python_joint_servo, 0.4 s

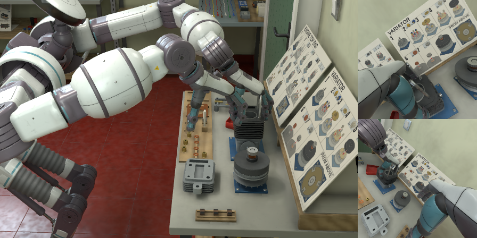R joints -11 105 68 101 100 -70 7, 718 -445 286, 0 0 -100, 94 34 0, 111, tips 21 -8 153, 30 124 155, 6 124 155. L joints 141 13 -99 86 68 -76 78, 847 -143 140, 0 0 -100, -100 0 0, 91, tips 25 -4 153, 30 -116 157, 6 -115 154. Torso joints 276. Base. Camera 686 -1512 896, -5 87 -49, 100 5 -1
right.servo_j([-0.194, 1.841, 1.187, 1.771, 1.748, -1.219, 0.124])
right.gripper.move(0.111)
right.move_thumb(0.021, -0.008, 0.153)
right.move_index(0.030, 0.124, 0.155)
right.move_middle(0.006, 0.124, 0.155)
left.servo_j([2.454, 0.231, -1.722, 1.509, 1.186, -1.319, 1.353])
left.gripper.move(0.091)
left.move_thumb(0.025, -0.004, 0.153)
left.move_index(0.030, -0.116, 0.157)
left.move_middle(0.006, -0.115, 0.154)
torso.move(0.276)
base.move(0.000, 0.000, 0.000)

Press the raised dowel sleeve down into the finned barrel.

right.servo_j([-0.195, 1.843, 1.186, 1.769, 1.749, -1.219, 0.124])
right.move_thumb(0.021, -0.007, 0.154)
left.servo_j([2.452, 0.231, -1.721, 1.508, 1.185, -1.318, 1.351])
left.gripper.move(0.076)
left.move_thumb(0.022, -0.028, 0.153)
left.move_index(0.030, -0.109, 0.158)
left.move_middle(0.006, -0.105, 0.154)
